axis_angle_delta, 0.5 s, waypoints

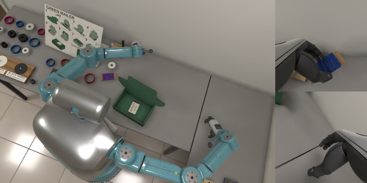R 519 -509 136, 0 0 -100, 71 71 0, 72, tips 15 3 125, 21 90 126, 4 91 125. L 684 153 85, 18 -11 -98, -55 -84 0, 47, tips 15 -14 124, 21 -76 125, 4 -76 125. Base. Camera 14 -296 1381, 31 19 -93, 63 -77 5

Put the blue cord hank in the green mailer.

right position: 0.0 0.0 0.0; rotation: -0.35 -0.76 0.55 0.6; gripper: 7.2; thumb: 0.0 0.0 0.0; index: 0.0 0.0 0.0; middle: 0.0 0.0 0.0
left position: -2.1 0.9 3.8; rotation: 0.13 0.02 -0.99 15.4; gripper: 3.2; thumb: 0.1 -1.7 -0.2; index: 0.0 1.1 -0.2; middle: 0.0 0.6 -0.1
base: 0.0 0.0 0.0
